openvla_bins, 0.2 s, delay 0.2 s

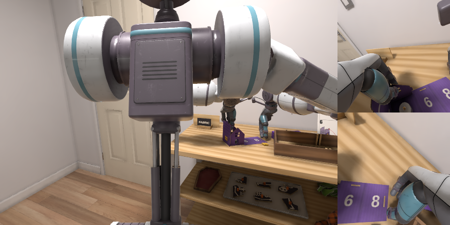R 574 134 1187, -8 98 -15, 28 17 95, 34, tips 21 31 153, 30 84 154, 5 85 155. L 368 81 1176, 23 93 30, 18 26 -95, 0, tips 23 -52 150, 29 -69 153, 6 -70 154. Base. Camera 473, -4 -97 -24

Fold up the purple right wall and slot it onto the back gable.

125 128 128 128 128 128 76 128 128 128 128 128 128 128 128 128 128 128 128 128 128 128 0 128 128 128 128 128 128 128 128 128 128 128 128
